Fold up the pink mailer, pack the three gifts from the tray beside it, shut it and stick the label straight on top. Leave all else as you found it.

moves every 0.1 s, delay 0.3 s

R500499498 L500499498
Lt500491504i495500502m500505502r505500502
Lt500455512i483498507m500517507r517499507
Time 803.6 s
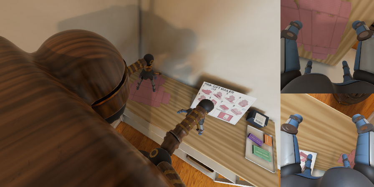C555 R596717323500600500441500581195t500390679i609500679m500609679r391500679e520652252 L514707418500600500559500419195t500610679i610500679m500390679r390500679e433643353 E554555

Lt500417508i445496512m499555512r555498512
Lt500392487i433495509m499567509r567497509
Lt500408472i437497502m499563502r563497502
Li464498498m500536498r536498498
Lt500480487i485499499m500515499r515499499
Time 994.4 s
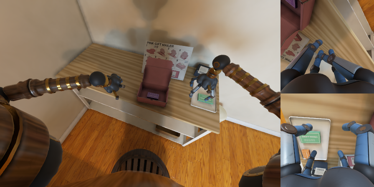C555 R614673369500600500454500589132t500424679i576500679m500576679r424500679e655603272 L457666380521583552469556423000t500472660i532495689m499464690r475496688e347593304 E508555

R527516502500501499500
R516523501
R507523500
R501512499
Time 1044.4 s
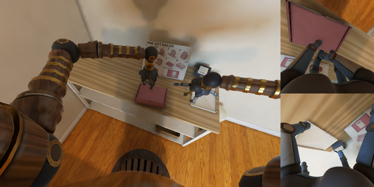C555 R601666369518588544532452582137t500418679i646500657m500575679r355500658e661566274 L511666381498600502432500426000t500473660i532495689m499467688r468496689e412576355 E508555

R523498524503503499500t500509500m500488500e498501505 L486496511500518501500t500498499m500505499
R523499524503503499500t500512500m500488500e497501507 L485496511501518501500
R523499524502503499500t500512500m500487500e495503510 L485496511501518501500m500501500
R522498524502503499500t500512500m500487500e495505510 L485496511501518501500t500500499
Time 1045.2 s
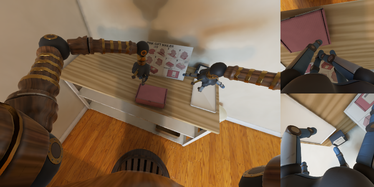C555 R624667392524585547538447576080t500444679i646500657m500544679r355500658e659568278 L498664393498600506402499478000t500473660i532494689m499465690r468496689e403570353 E508555

R522498524502503499500t500512500m500493499e492505514 L485495511500519501500
R522498523502503499500t500512500m500494499e492507514 L485496512501518500500
R520500521502503499500t500512500e492508514 L485497511501518500500t500500499
R516502519502502499500t500501499m500496499e492509513 L485496511501518501500
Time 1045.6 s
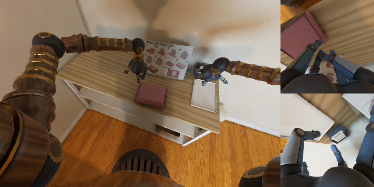C555 R633666402527584547541446573054t500458679i646500657m500531680r355500658e657567281 L492661397498600506400498503000t500472660i532494689m499464690r468496689e400568352 E508555

R513502516502501499500t500503498i497500503m500492497r503500502e492509513 L485495511501518501500t500496497
R509506512502501499500t500504500i500499500m500499500r499500500e493510510 L485496511501518501500t500496497
R504509508t500504500i499500501m500498499r500500501 L485497510501518501500
R502509506t500506498i495500504m500494497r504500504 L485496511501518501500t500499499m500502500
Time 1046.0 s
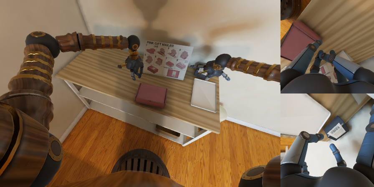C555 R643666412530583548543444571035t500471679i646500657m500525679r355500658e655569286 L486660403499600508405497531000t500473660i532495689m499464690r468496689e396566350 E508555

R501509505t500502500i501500499m500503501r499500499 L485496511501519500500m500502500
R500510505t500502500i501500499m500499500r500500499 L485496511501519500500e495498498
R500510506t500498502i504500497m500506503r496500496 L485496511501518501500t500499499m500504499
R501510506t500499500i502500499m500500501 L485495511501518501500m500505499
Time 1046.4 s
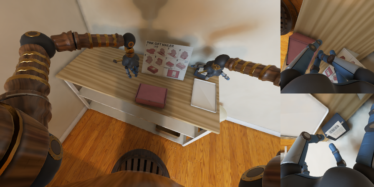C555 R646670417531582549544443569027t500474678i644500659m500521677r355500659e653573289 L480659408500600509417495556000t500471660i532495689m499463690r468496689e392566349 E508555

R501510505t500500501m500503502r497500497 L486496511501518501500t500499499
R501509504 L486496511501517501500t500499499m500503499
R500505503i501500499m500502500 L491497506501511500500
Rr497500497 Lt500499499m500503499
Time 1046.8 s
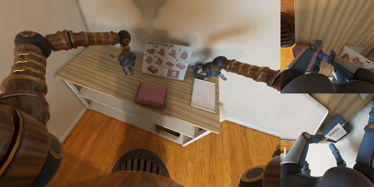C555 R647676420531582549543443569029t500475678i647500657m500523678r359500662e650578292 L473657414502600510439494579000t500472660i532495689m499464690r468496689e389565347 E508555

R499499499500500500500r494500494 L499499499m500501500
R499499498 L499499499500500500500
hold
hold
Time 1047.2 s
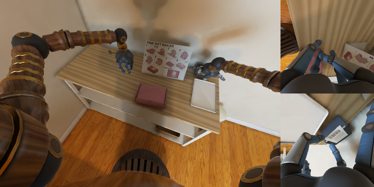C555 R647678421531582549543443569030t500475679i645500659m500525679r361500664e650580293 L471656417503599510450493587000t500472660i532494689m499464690r468496689e387565346 E508555

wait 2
R499498499 Lm500503500
hold
R500498499 Lm500505499
Lm500504499
Lt500499499m500503499
Lm500504499
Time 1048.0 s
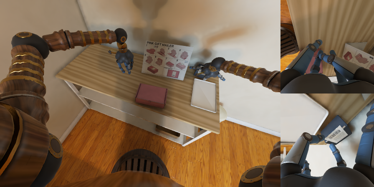C555 R647678421531582549544443569030t500475679i645500659m500525679r360500663e650580293 L471656417503599510451493587000t500472660i532494689m499462691r468496689e387565346 E508555

R499500500
R499503501e494502508
R500505502
R501505503500499500500 Lm500503499
R501504503
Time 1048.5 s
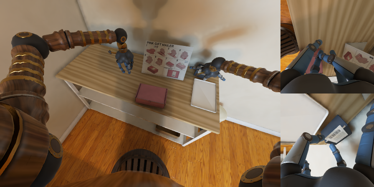C555 R647678422531582549544443569030t500475679i645500659m500525679r360500663e649580294 L470656417503599510451493587000t500472660i532494689m499464690r468496689e387565346 E508555

R500503505
R500501507 Lm500501500
R501499508
R502498508
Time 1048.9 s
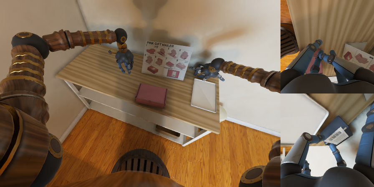C555 R648681423530582549543443570030t500475679i645500659m500525679r360500663e648581294 L471657417503599510451493587000t500472660i532494689m499464690r468496689e387565346 E508555

R502499508
R500499506t500506500i501500499m500495500
hold
R499498498t500506500 Lt500499499m500503500
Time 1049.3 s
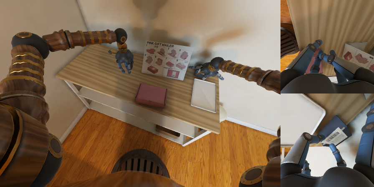C555 R649682427530582549543443570030t500475679i645500659m500525679r360500663e646582297 L471657417503599510451493587000t500472660i532494689m499463690r468496689e387565346 E508555

R499498497t500506500i502500498m500495500
R499498497t500506500m500495500 Lm500505499
R499498497t500506500m500495500 Lt500499499m500504499
R498498497t500506500m500495500
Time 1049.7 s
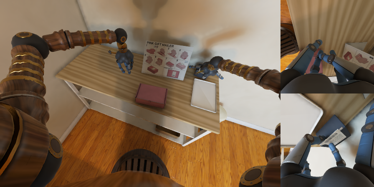C555 R649682428530582549543443570019t500482679i644500660m500520679r360500663e645583298 L471657417503599510451493587000t500472660i532494689m499463691r468496689e387565346 E508555

R498498497t500506500m500495500 Lm500504499
R498498497t500506500m500495500 Lm500504499
R498498498t500504499m500494499
R498498498t500501499m500494499 Lm500503499
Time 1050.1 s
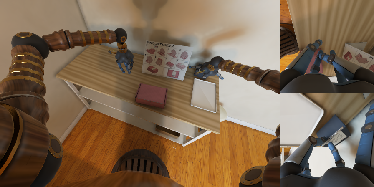C555 R648681428530582549543443570007t500488679i643500660m500516679r360500663e645583298 L470656417503599510451493587000t500473661i532494689m499464691r468496689e387565346 E508555

R498498498t500505497i502500498m500494496r495500495 Lt500500499
R498498498t500509495i499500501m500489492r498500498
Rt500512493i494500505m500484489r502500502 Lt500501501m500501500
Rt500510494i492500507r505500504 Lm500501500
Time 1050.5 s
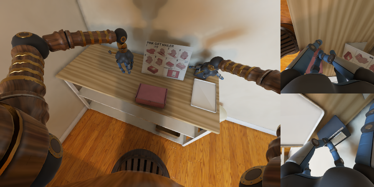C555 R648681427530582549543443570000t500492679i643500660m500512680r360500663e646582297 L470656417503599510451493587000t500473660i532494689m499465690r468496689e387565346 E508555

Rt500508495i491500507r506500504 Lt500499499
Ri492500506r506500504 Lt500499499
R499496499r506500504e496497505 Lt500499499m500503500
R500490501i497500502r507500505 Lt500498499
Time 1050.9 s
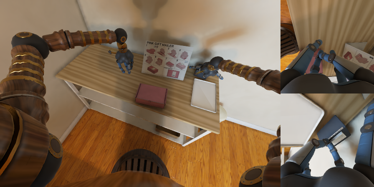C555 R648681427530582549543443570000t500496678i637500665m500512679r364500666e646582297 L470657417503599510451493587000t500474661i532494689m499464690r468496689e387565346 E508555

R501484503 Lm500504499
R502481503 Lt500499499m500503499
R503482505t500507496i499500500m501484490r498500499 Lt500498499
R504483507 Lt500499499m500504499
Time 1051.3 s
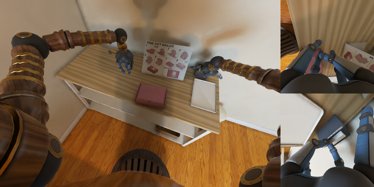C555 R648679428530582549543443570000t500496677i630500670m500511679r372500671e646580297 L470657417503599510451493587000t500473661i532494689m499463691r468496689e387565346 E508555

R505481509i497500501e493493510 Lm500503499
R506480510i494500503e492491511 Lt500498498
R507479510i493500504 Lt500499499
R506478510i493500504 Lm500502500
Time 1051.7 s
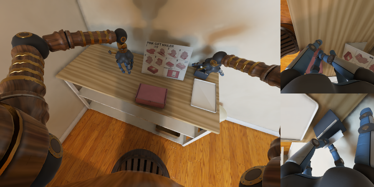C555 R650671431530582549543443570000t500496678i628500671m500511678r373500672e645576299 L470657417503599510451493587000t500472661i532494689m499464690r468496689e387565346 E508555

R505476509
R505474508 Lm500502500
R505472507e493489509 Lm500503499
R504470507 Lm500504499
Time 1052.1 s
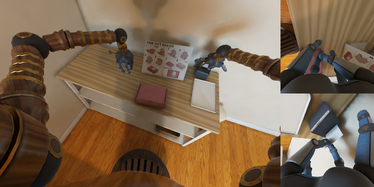C555 R653662436530582549543443570000t500496678i621500675m500511678r373500672e644572302 L471657417503599510451493587000t500472660i532494689m499464690r468496689e387565346 E508555

R503475505
R501488501 Lm500502500
hold
hold
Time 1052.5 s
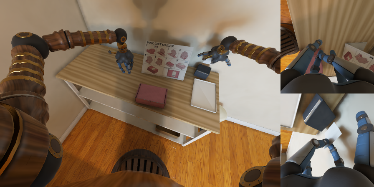C555 R655651439530582549543443570000t500496678i619500676m500511678r373500672e643567303 L470657417503599510451493587000t500472660i532494689m499464690r468496689e387565346 E508555

R487498481 Lm500504499
R475496462e518488478
R472495455e519486475
R471497456e515488478
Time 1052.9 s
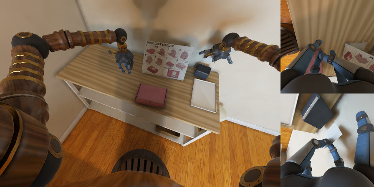C555 R655649439530582549543443570000t500496678i619500676m500511678r373500672e645565300 L470657417503599510451493587000t500472661i532494689m499463691r468496689e387565346 E508555

R467499461500499500500
R463499467499498500500t500506497i499500500m501483490 Lt500500499m500502499
R458500473499497500500e501496498
R455500477499496501500e498497503
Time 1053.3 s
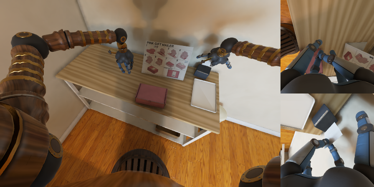C555 R643648421530581550543442569000t500496678i619500676m500511678r373500672e653559289 L470656417503599510451493587000t500472661i532494689m499464690r468496689e387565347 E508555

R452500479499496501500i497500501e497500505 Lt500495496
R451500479499496500500e495500508 Lt500495496m500506499
R451500480500496500500e493501511
R452500481500496500500e493502511 Lt500500499m500506499
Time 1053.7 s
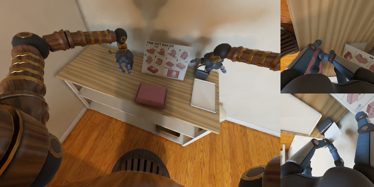C555 R624648410528582551539442572000t500496678i618500676m500510678r373500672e654557287 L471657417503599510451493587000t500473660i532494689m499465689r468496689e388565346 E508555

R452500481499496500500e492503513 Lm500501500e504499503
R452500481499496500500e489503517 Lt500502501
R452500481500495500500e487503518 Lt500504504
R452501481500495500500e486505519 Lt500497498
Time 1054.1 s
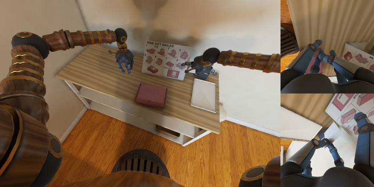C555 R603648401525581552535442574000t500496678i615500677m500510678r373500672e652556291 L471656417503599510451493587000t500472660i532494689m499465690r468496689e388564347 E508555

R453500481500496500500e486507519
R452499481499496501500e485505520 Lt500494495
R452502480499496501500e482506522 Lt500497497
R453500481500496500500e479504524 L500499499t500499499
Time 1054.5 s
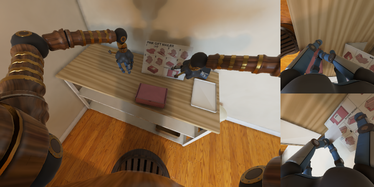C555 R582648394522581554529442576000t500496678i615500677m500510678r373500672e647558298 L471656417503599510451493587000t500473661i532494689m499464690r468496689e388564346 E508555

R453501481500496500500e476507525 Lm500502500
R453501482500496500500e477508524
R456503486500496500500e475509524 Lt500499499
R460504490500497500500e474510523 Lm500504499
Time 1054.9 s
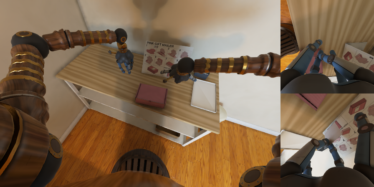C555 R564649386518582555526442578000t500496678i615500677m500510678r373500672e641560305 L471657417503599510451493587000t500472660i532494689m499464690r468496689e388564347 E508555

R464507495e474513522 Lt500499499m500505499
R467509499500499500500e474514520
R470510503e473511519 Lt500499499
R473511503
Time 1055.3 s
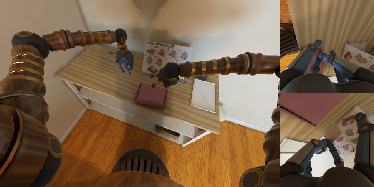C555 R542651380515582556521442579000t500496678i615500677m500510678r373500672e627564318 L471657417503599510451493587000t500473661i532494689m499464690r468496689e388564347 E508555

R484506502m501483489 Lt500499499
Lm500503499
Lt500500499
hold
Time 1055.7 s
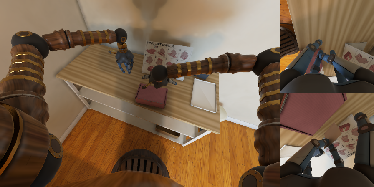C555 R530656382515582556521442579000t500496678i615500677m500510678r373500672e617569325 L471657417503599510451493587000t500473661i532494689m499464690r468496689e388564346 E508555

Lt500500501m500502500
Lt500498499
Lt500498499
R502500499 Lt500498498m500503499
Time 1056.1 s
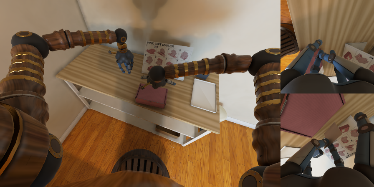C555 R529656382515582556521442579000t500496678i615500677m500510678r373500672e617569325 L471657417503599510451493587000t500474661i532494689m499465690r468496689e388564346 E508555

Lm500504499
hold
Lt500499499m500503499
hold
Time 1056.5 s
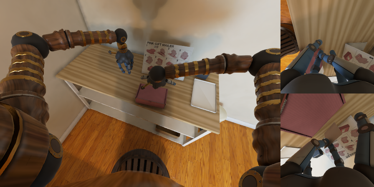C555 R530656382515582556521442579000t500496678i615500677m500510678r373500672e618569325 L471657417503599510451493587000t500473661i532494689m499464690r468496689e388564346 E508555

R499503496
R498511491501500500500 Lm500502500
R498516487502500500500
R497517485503500499500e494512503 Lm500502500
R496517485503500499500e492511504 Lm500503499
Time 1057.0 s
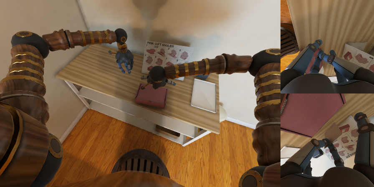C555 R529657381515582556521442579000t500496678i615500677m500510678r373500672e617571325 L471657417503599510451493587000t500473661i532494689m499465690r468496689e388564346 E508555

R496516485504500499500
R497516485504500499500
R497516486504500499500 Lm500502500
R498515487504500499500m500483489
